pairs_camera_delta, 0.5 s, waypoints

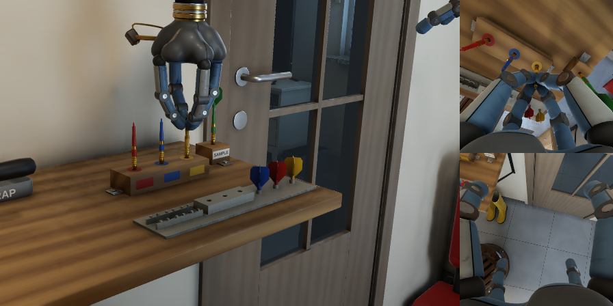R 440 -191 1130, -54 61 57, 84 33 44, 195, tips 0 -110 179, 109 0 179, 0 109 179, -109 0 179. L -78 -62 1118, -4 96 28, -51 -26 82, 4, tips 0 11 179, 12 0 180, 0 -12 179, -11 0 180. Base. Camera 363, 4 -96 -28

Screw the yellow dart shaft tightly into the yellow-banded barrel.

R: position x=+0 y=+0 z=+0 rotation rx=+0.0 ry=+0.0 rz=+0.0 thumb thumb_x=+0 thumb_y=+0 thumb_z=+0 middle middle_x=+0 middle_y=+0 middle_z=+0 | L: position x=+0 y=+0 z=+0 rotation rx=+1.4 ry=-35.9 rz=-10.6 grip=+11 thumb thumb_x=+0 thumb_y=+5 thumb_z=-1 index index_x=+5 index_y=+0 index_z=-1 middle middle_x=+0 middle_y=-5 middle_z=-1 ring ring_x=-7 ring_y=+0 ring_z=+0 | base forward=+0 left=+0 turn_left=+0.0
